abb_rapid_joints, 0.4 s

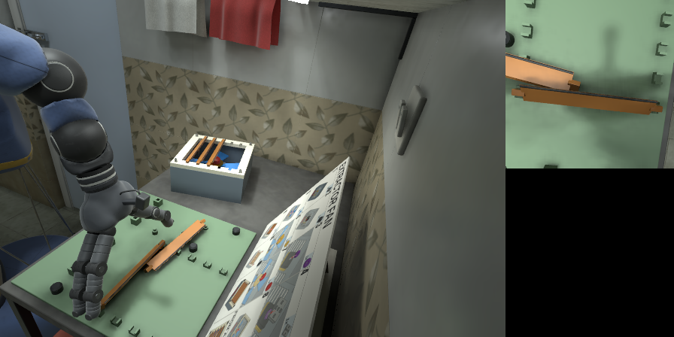R joints 42 135 -65 123 -53 2 -119, 257 -863 53, 15 -28 -95, -86 -52 2, 152, tips 0 -119 156, 15 119 160, -15 118 160. Torso joints 532. Base. Camera 143 -1279 521, 60 62 -50, 76 -65 11
MoveAbsJ [42.3,135.1,-65.3,123.5,-53.2,2.4,-119.1], vmax, fine, tool0;
g_MoveTo 152.3;
Set_thumb [0.0,-118.8,156.5];
Set_index [15.2,118.8,160.3];
Set_middle [-15.2,118.2,160.3];
Set_torso [532.4];
Set_base [0.0,0.0,0.0];

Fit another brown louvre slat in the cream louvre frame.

MoveAbsJ [42.4,133.8,-67.5,123.3,-51.9,0.5,-119.3], vmax, fine, tool0;
Set_thumb [0.0,-118.9,156.9];
Set_index [15.2,119.1,160.0];
Set_middle [-15.2,118.5,160.0];
